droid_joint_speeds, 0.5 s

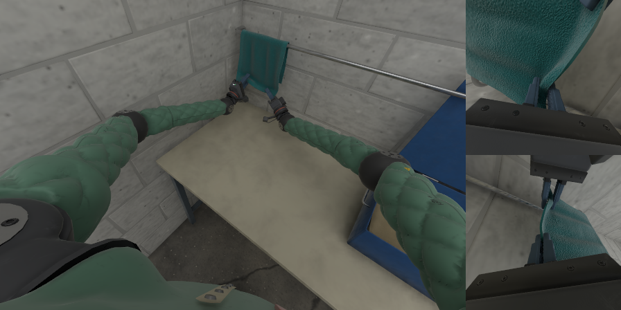R joints 66 5 -94 44 70 42 57, 1073 179 204, 64 69 34, -64 24 73, 3. L joints 60 35 -79 59 81 41 81, 1113 300 236, 88 -30 37, 35 -12 -93, 17. Torso joints 834. Base. Head 20 49. Camera 143 31 770, 61 22 -76, 34 -94 0

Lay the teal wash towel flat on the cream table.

[0.00, 0.00, 0.00, 0.00, 0.00, 0.00, 0.00, 0.97, -0.01, 0.00, 0.02, 0.00, 0.02, -0.01, -0.03, 0.92, 0.000, 0.000, 0.000, 0.000, 0.00, 0.00]
